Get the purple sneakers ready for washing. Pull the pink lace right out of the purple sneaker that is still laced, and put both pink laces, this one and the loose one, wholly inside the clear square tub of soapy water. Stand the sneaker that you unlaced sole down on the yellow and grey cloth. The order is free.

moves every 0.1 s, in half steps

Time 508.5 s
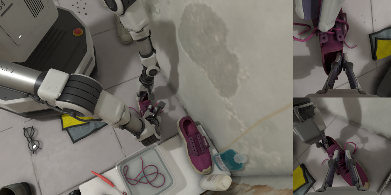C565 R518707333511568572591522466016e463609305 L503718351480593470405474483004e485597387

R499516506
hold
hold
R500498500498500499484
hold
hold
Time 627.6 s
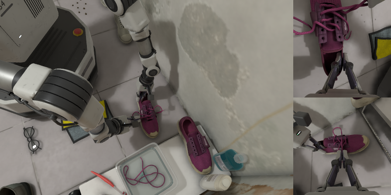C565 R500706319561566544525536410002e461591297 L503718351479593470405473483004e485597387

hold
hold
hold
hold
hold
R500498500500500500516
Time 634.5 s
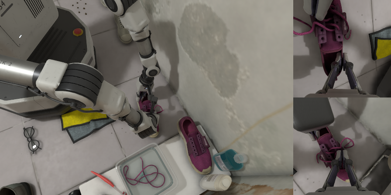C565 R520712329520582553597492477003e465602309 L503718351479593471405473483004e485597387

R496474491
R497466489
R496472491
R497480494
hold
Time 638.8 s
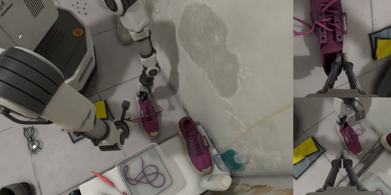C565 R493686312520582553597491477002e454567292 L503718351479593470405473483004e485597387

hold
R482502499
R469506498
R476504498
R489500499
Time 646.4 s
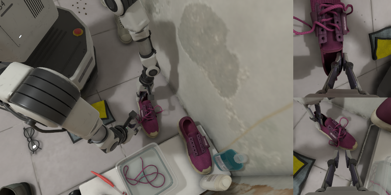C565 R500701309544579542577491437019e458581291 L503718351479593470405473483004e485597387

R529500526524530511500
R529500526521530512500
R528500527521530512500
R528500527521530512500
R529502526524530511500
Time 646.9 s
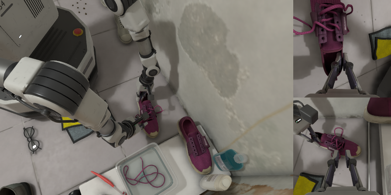C565 R507701316547576545557514419019e461584298 L503718351479593470405473483004e485597387

R529500526522530510500
R527500525521528512500
R524500523519526511500
R520500518516522509500
R514498512511516504500
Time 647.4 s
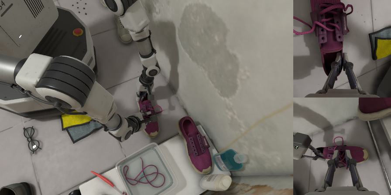C565 R514702322551572547534534412019e463587303 L503718351479593470405473483004e485597387

R508496507506508501500
hold
hold
hold
R507506513
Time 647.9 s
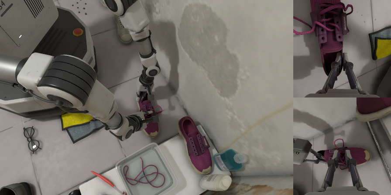C565 R515702323552571547530536412019e463588304 L503718351479593470405473483004e485597387

R511514525
R509520526
R504518518
R500518512
R500520509
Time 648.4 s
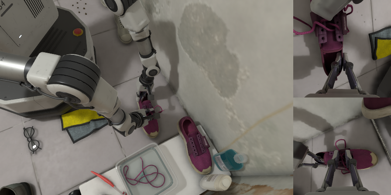C565 R517707328552571547530536412019e464593308 L503718351479593470405473483004e485597387

R501512507
hold
hold
R498498499
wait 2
R500498500500500500482
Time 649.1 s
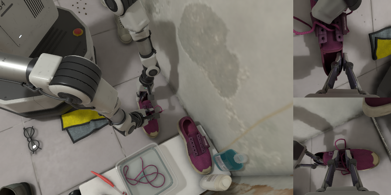C565 R517708328552571547530536412019e464594308 L503718351479593470405473483004e485597387

hold
hold
hold
hold
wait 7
R503486495
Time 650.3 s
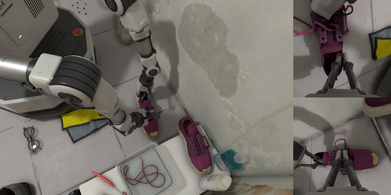C565 R517708328552571547530536412002e464595308 L503718351479593470405473483004e485597387

R505474487
R507466483
R509466484
R508468486
R508472486
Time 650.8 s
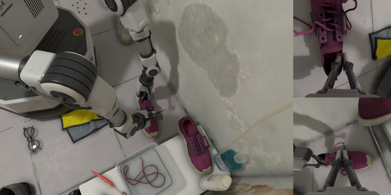C565 R519701324552571547530536412002e464588306 L503718351479593470405473483004e485597387

R505482491
hold
hold
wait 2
R493480487
R490462474
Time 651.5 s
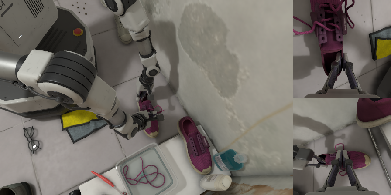C565 R519698323552571547530536412002e463586305 L503718351479593470405473483004e485597387

R488456468
R490464474
R493478484
hold
hold
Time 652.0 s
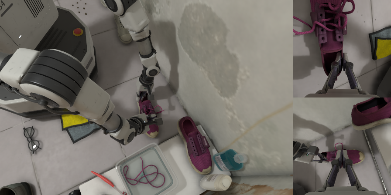C565 R517691317552571547530536412002e460579300 L503718351479593470405473483004e485597387

hold
hold
hold
R481488485500502500500
R462480469501504498500
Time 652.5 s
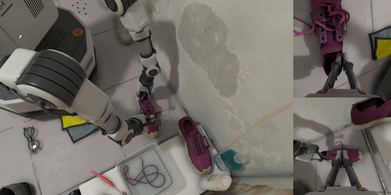C565 R515690315552571547529536412002e460578299 L503718351479593470405473483004e485597387

R450474458502504497500
R444476457504504497500
R440480455504504497500
R438486456504504497500
R434494458502506497500
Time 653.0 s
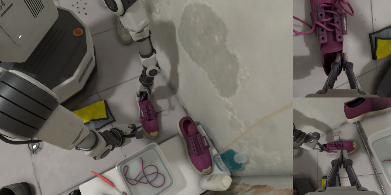C565 R502685304556568547527538412002e451571283 L503718351479593470405473483004e485597387

R430502461502506497500
R428514464504506497500
R427522466504504497500
R425526469504504497500
R425528469502506497500
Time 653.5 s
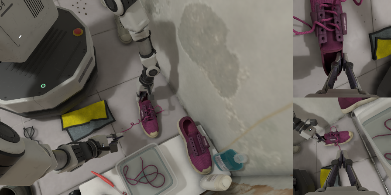C565 R481690294561565546524540411002e439576264 L503718351479593470405473483004e485597387

R425528469502506497500
R429526471502504497500
R442522477503504499500
R457516483
R475508491500502500500
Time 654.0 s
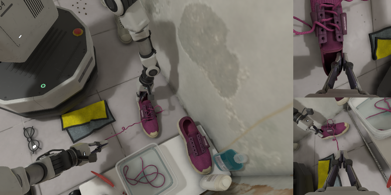C565 R466696288564563544521541411002e425584250 L503718351479593470405473483004e485597387

hold
R500498500500500500500
hold
hold
hold
hold
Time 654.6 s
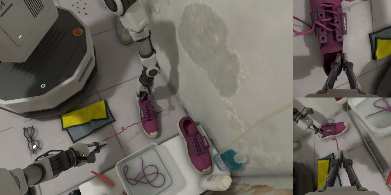C565 R466696288564562544521541411002e424585249 L503718351479593470405473483004e485597387

R499498502500500500511
hold
hold
hold
hold
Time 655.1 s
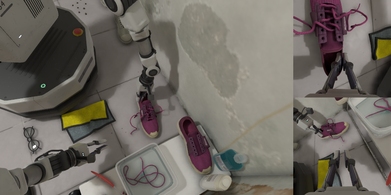C565 R466696288564562544521541411013e424585249 L503718351479593470405473483004e485597387

hold
hold
hold
hold
hold
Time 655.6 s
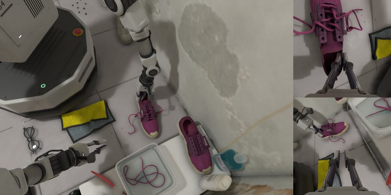C565 R466696288564562544521541411013e424585249 L503718351479593470405473483004e485597387

hold
R519496515
R541494530
R553492541
R554492542
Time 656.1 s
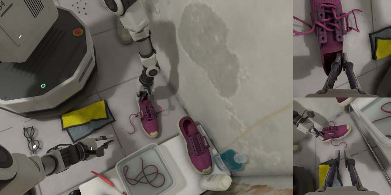C565 R474695294564563544521541411013e434583256 L503718351479593470405473483004e485597387

R554492542
R554492542
R554492542
R554492542
R553496544
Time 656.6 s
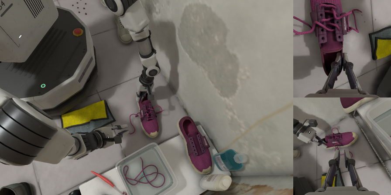C565 R488694305564563544521541411013e449581274 L503718351479593470405473483004e485597387

R551500545
R548508545
R548512545
R547514547
R545516546
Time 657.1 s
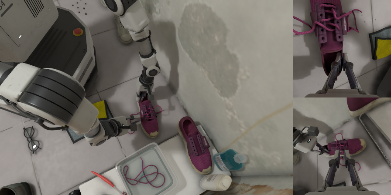C565 R500697316564563545521541411013e459584293 L503718351479593470405473483004e485597387

R547516547
R546516544
R541514541
R534512533
R520506521
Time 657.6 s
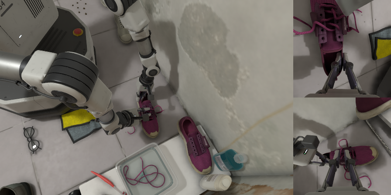C565 R512702328564562545521542411013e464589307 L503718351479593470405473483004e485597387

hold
hold
hold
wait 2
R503514504
R506530510
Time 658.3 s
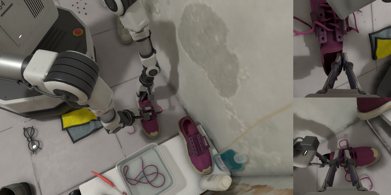C565 R512703328564562544521541411013e464591308 L503718351479593470405473483004e485597387

R504534514
R500526512
R500522509
R498520508
R497512505
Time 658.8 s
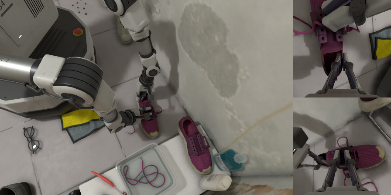C565 R513710331564562545521541411013e465598310 L503718351479593471405473483004e485597387

hold
hold
R499500502500500500487
hold
hold
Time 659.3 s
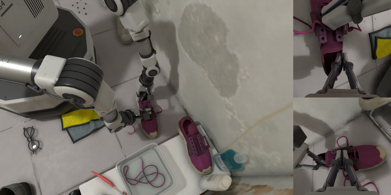C565 R513711331565562544521541411002e465599310 L502718351479593471405473483004e484597387

R497500501
hold
hold
hold
hold
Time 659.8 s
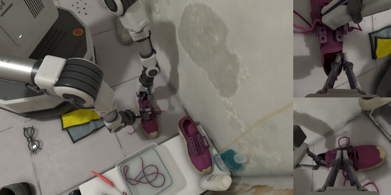C565 R513711331565562544521541411002e465599310 L502718351479593471405473484004e484597387

hold
hold
hold
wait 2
R507490499
R515482497
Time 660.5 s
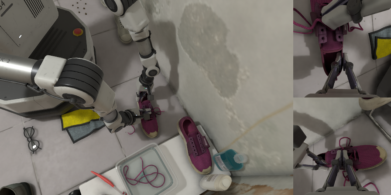C565 R513710331565562544521541411002e465599310 L503718351479593471405473483004e484597387

R515484497
hold
hold
hold
hold
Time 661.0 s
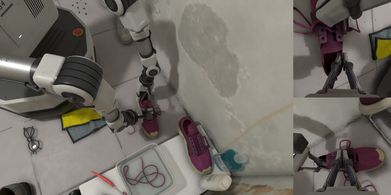C565 R515709331564562545521541411002e465597310 L503718351479593470405473483004e485597387

hold
hold
hold
R515494502
R528492504
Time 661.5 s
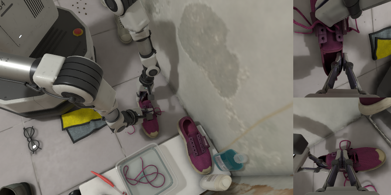C565 R516709331564562545521542412002e465597310 L503718351479593470405473483004e485597387

R523492504
hold
hold
hold
hold
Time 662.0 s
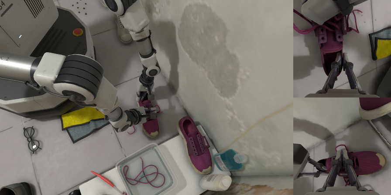C565 R519708331564562544521541411002e465597311 L503718351479593470405473483004e485597387

hold
hold
hold
hold
hold
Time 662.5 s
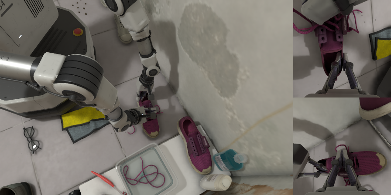C565 R519708331564562544521541411002e465597311 L503718351479593470405473483004e485597387

hold
hold
hold
R500498500500500500514
hold
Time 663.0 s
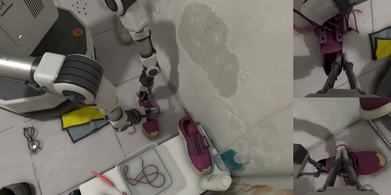C565 R519708331564562545521541411006e465597311 L503718351479593470405473483004e485597387

hold
hold
hold
hold
hold
hold
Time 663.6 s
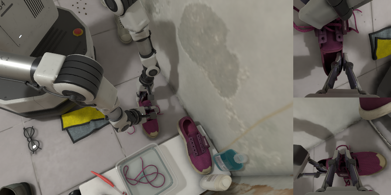C565 R519708331564562545521541411016e465597311 L503718351479593470405473483004e485597387

R484486496501504494500
R466474490502506488500
R459478488503506486500
R463488493502504488500
R476496498
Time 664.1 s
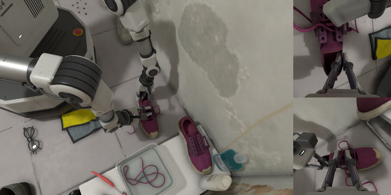C565 R512704329571556543521541411016e465595309 L503718351479593470405473483004e485597387

hold
hold
hold
R496508507
R494518510
R492522514
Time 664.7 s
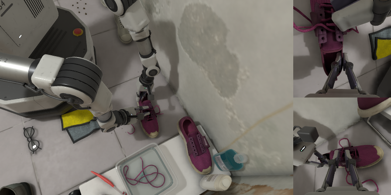C565 R510706330571555543521541411016e465597309 L503718351479593470405473483004e485597387

R493520512
R495512509
hold
hold
hold
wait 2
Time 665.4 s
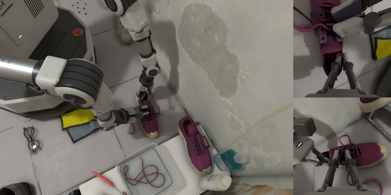C565 R509709332572555543521541411016e465600310 L503718351479593471405473483004e485597387

R500498500500500500484
hold
hold
hold
hold
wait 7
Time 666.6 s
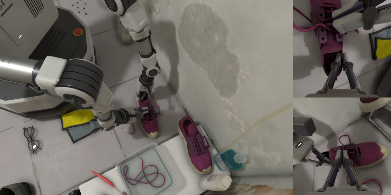C565 R509709332572555543521541411003e465600310 L503718351479593470405473483004e485597387

R515492497
R529486493
R535482490
R533482491
R521488496
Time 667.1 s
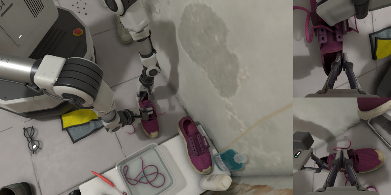C565 R515706330571555543521541412003e465598310 L503718351479593470405473483004e485597387

hold
hold
hold
hold
hold
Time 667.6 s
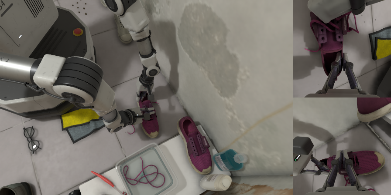C565 R516706330571555543521541411003e465598310 L503718351479593470405473483004e485597387

hold
hold
hold
R512496502
R521496503
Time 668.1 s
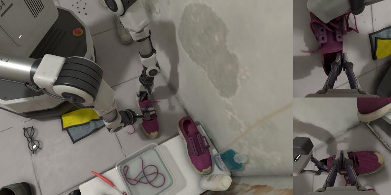C565 R517706330571555543521541411003e465598310 L503718351479593470405473483004e485597387

R517496503
hold
R503496499
hold
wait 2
R500496500501502498515
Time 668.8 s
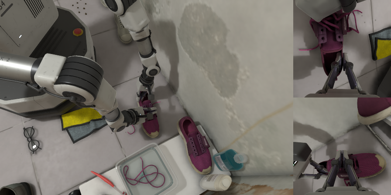C565 R519706331571555543521541411003e465598311 L503718351480593470405473483004e485597387

hold
hold
hold
hold
hold
hold
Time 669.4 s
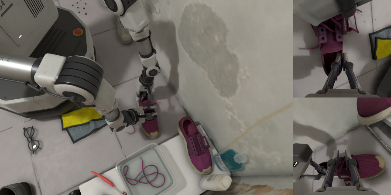C565 R519705331572555543521542411018e465598311 L503718351479593470405473483004e485597387

R481488496
R461478492
R452482491
R456494496
R470502499
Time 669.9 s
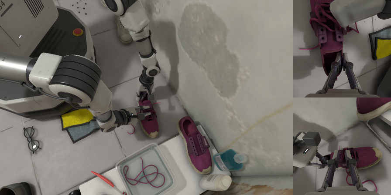C565 R510703329572555542521541411018e465594309 L503718351479593470405473483004e485597387

hold
hold
hold
R499510506
R499522511
R497528514
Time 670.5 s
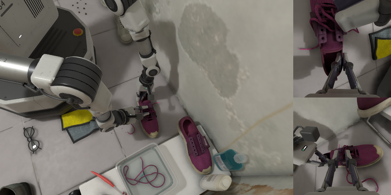C565 R509706330572555543521542411018e465597309 L503718351479593470405473483004e485597387

R498524512
R498514508
hold
R499500502
hold
hold
